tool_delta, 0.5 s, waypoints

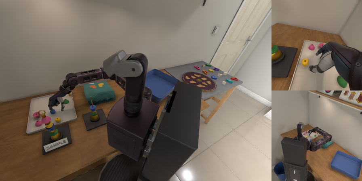R -412 587 483, 7 89 -45, -99 0 -15, 27, tips 13 12 105, 12 66 105, 5 37 62, -9 34 56, -18 33 50. Base. Camera 656, 6 63 77, 100 -10 0

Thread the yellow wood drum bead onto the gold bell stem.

R502501511499500501497t500503499i501496499m500500500r500500500l500500500 B500500500
